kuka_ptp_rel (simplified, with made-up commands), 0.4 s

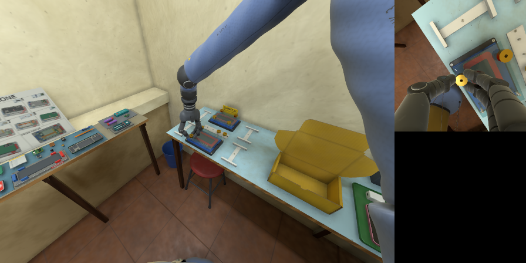R joints 129 -2 -135 102 -38 29 -103, 715 118 67, 0 0 -100, 43 -90 0, 15, tips 0 -20 176, 15 16 178, -15 19 178. Torso joints 555. Base. Camera 141 8 581, 76 9 -64, 12 -99 0

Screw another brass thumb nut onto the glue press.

PTP_REL {A1 -4.31, A2 3.37, A3 6.16, A4 -0.84, A5 -8.76, A6 -2.55, A7 40.84}
GRIP(0.2)
SET_torso({t1 1.3})
